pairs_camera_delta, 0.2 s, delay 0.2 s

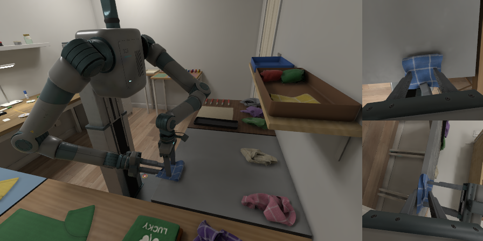R -93 247 872, 98 19 8, 21 -87 -45, 36. L -50 237 858, 6 89 46, -21 46 -86, 72. Camera 1377, -5 -89 -46

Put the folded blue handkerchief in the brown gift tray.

R: position x=+0 y=+0 z=+0 rotation rx=-0.2 ry=+0.0 rz=+0.0 grip=-13 | L: position x=+0 y=+2 z=+2 rotation rx=+0.5 ry=+0.0 rz=+0.0 grip=+1
